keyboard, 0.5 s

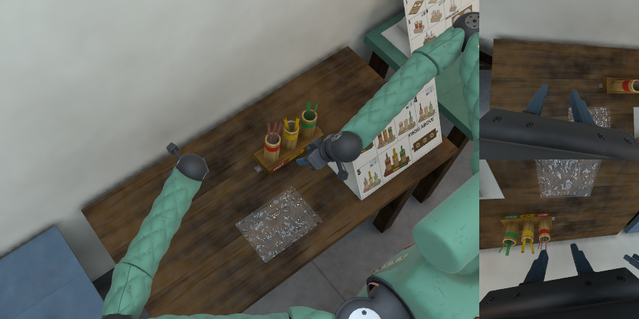R 204 1521 854, -43 84 33, -65 -4 -76, 44. L -167 1553 806, -15 91 39, 91 -3 42, 44. Base. Camera 1876, 0 87 48, 100 0 0

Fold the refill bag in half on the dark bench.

R> a17 f66 s116 k6 e11 l7 L> d92 f106 w32 k4 q5 l2
